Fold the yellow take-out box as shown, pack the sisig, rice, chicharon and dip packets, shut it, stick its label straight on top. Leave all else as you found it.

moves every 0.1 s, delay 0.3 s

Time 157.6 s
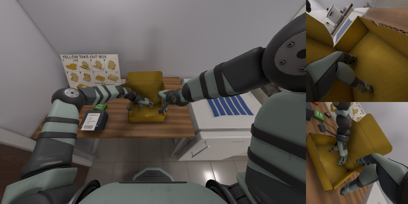C552 R510620342496599510458489590080t513489603i518585605m503589605r489590603e544517280 L485660361504600499402504479081t512510603i518411604m503410606r490410602e425575310 E500552

Lt501495501
L501512497498499503500
Lm499501501
Lt500495501m500503501
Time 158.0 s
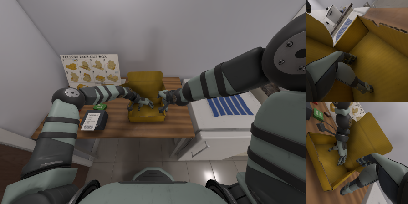C552 R511620343496599510458489590080t513489603i518585605m503589605r489590603e544518281 L485660361503600498402503479081t513510602i518411604m503407605r490410602e425575310 E500552

Lt500496501m500505501
Lm501507502
L499511496m502509502
Lm502510502
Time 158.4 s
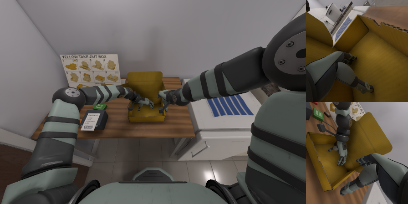C552 R511620343496599510458489590080t513489603i518585605m503589605r489590603e544517280 L485660361502600498403502478081t513510602i518411604m501403604r490410602e426574309 E500552

Lt499495501m502511503
Lm502512503
Lt499494501m502513503
Lm502514503
Lt499495501m502514503
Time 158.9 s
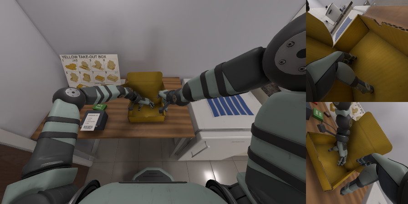C552 R511620342496599510458489590080t513489603i518585605m503589605r489590603e544517280 L485660361502600498403502477081t513511602i518411604m502405604r490410602e425575309 E500552

Lt498495501m502514503
Lm502513503
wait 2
L497510495
L497498494
L496483492
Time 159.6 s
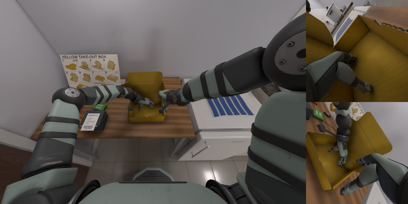C552 R511620342496599510458489590080t513489603i518585605m503589605r489590603e544517280 L486660361503600499403503477081t513509603i518411604m504411605r490410602e425575309 E500552

L493464491t500501500m501505501
L489452488t501504500m499494499
L484454487500496500500m499491498
L478461488500491499500e471479481
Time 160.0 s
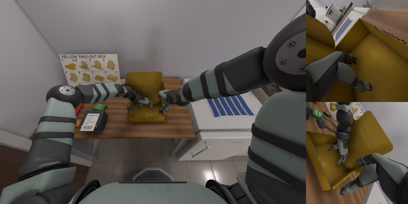C552 R511620342496599510458490590080t513489603i518585605m503589605r489590603e544517278 L484655357501600497403501478078t512506603i518411604m505420607r490410602e423571307 E500552

L467471490501484499500m499496499e461487475
R498502501500498500500 L459480491502477498500e457492470
R488506503499489500500 L456483491503474497500
R478511506499479499500 L456483491503473498500
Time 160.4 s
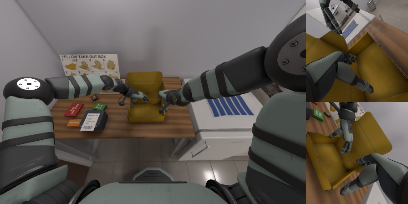C552 R511620342496599510458489590080t513489603i518585605m503589605r489590603e544517279 L476636353502600498405501468081t512510603i518411604m504412605r490410602e413558301 E500552

R474514508499475498500 L458484492503473498500
R473515508499474499500 L460486494502474499500
R472514508498474499500 L462488496501474500500
R473515508498474499500 L465490498500473500500
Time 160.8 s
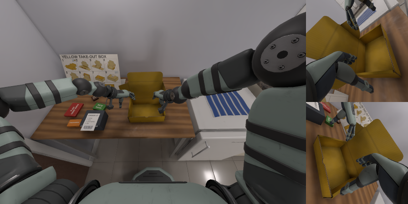C552 R503624345495600507436492577080t513489603i518585605m503589605r489590603e545523287 L454628349506600505429508430081t512510603i518411604m503411605r490410602e391555281 E500552

R475520508498474498500 L467491499500473500500
R476525510498474498500 L469491502500474501500e496499492
R477530511497475498500 L482494516500478501500e509494511
R480533512497477498500 L498497532500482501500e523488529
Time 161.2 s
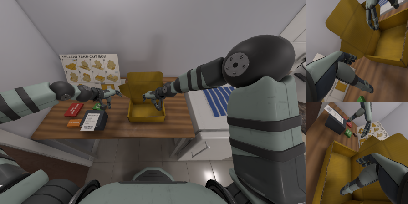C552 R490632348496600502411496546080t513489603i518585605m503589605r489590603e543534297 L438623349504600508462509408081t512510603i518411604m503411605r490410602e384555271 E500552

R488532515498484499500 L513498538500486501500
R496529517499493500500 L524499535500489500500
R499526517500498500500 L537498521500493500500
R500524515 L544498506
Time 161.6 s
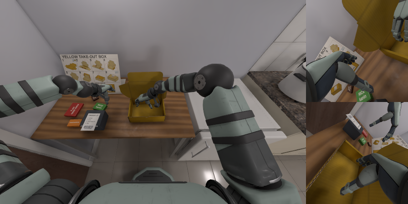C552 R482644353500600497401500516080t513489603i518585605m503589605r489590603e539550306 L434622358501600509488509401081t512510603i518411604m503411605r490410602e389552276 E500552

R500520508 L530499500
R500515501
R500512499 L500499498
R500512499
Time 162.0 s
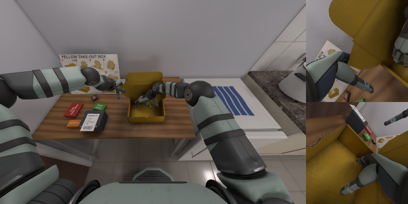C552 R480656359500600496401500512080t513489603i518585605m503589605r489590603e536568310 L448622366500600508496508400081t512510603i518411604m503411605r490410602e404547289 E500552

R501512499
R502515498
R502515498m500502501 L501501501
Ri500504499
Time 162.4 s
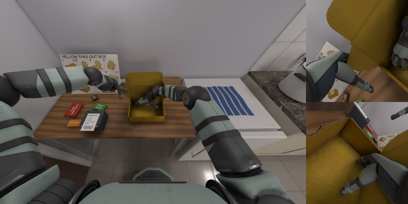C552 R480661361498600497401499512080t513489603i518585605m504588604r489590603e536575311 L449621366500600509496509400081t512510603i518411604m503411605r490410602e405547291 E500552

Ri500505498m499502502
Ri500505498m499503502
hold
Rt499502500i500502499m498504502
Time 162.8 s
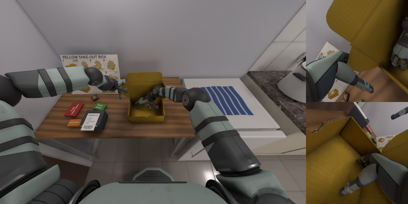C552 R479661362497600498401497512080t513489603i518587605m504588604r489590603e536576312 L449622367500600509496509400081t512510603i518411604m503411605r490410602e405547292 E500552

Rm498504502 L500501502
Rt498502501m497505503 L499501503
L499501503
Ri500503499
hold
